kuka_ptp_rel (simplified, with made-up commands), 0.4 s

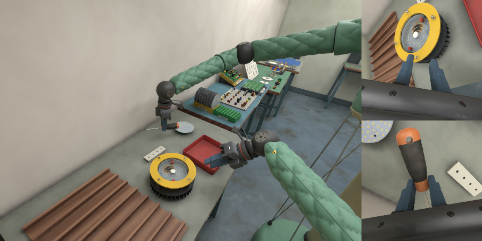R joints 67 36 -87 72 -105 73 20, 903 -271 90, 0 1 -100, -29 96 1, 25. L joints 43 38 -77 118 5 -72 5, 698 38 159, 73 -14 -67, -68 -28 -68, 30. Torso joints 886. Base. Camera 841 551 658, -2 -85 -53, -100 -3 9

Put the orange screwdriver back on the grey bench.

R: PTP_REL {A1 0.23, A2 -0.86, A3 -1.63, A4 -2.19, A5 0.92, A6 -1.37, A7 -29.83}
R: GRIP(18.6)
L: PTP_REL {A1 3.11, A2 0.76, A3 -6.54, A4 -0.53, A5 -7.15, A6 2.35, A7 -13.43}
